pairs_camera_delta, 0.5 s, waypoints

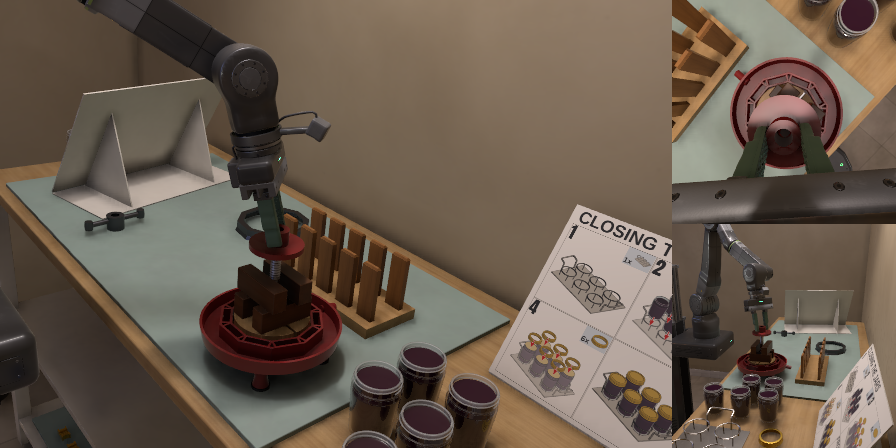R -86 11 896, 14 91 39, -7 40 -91, 32. Base. Camera 600, 10 -91 -40

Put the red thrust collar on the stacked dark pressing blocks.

position x=-4 y=+35 z=+16 rotation rx=+0.0 ry=+0.1 rz=-0.1 grip=-9 | base forward=+0 left=+0 turn_left=+0.0
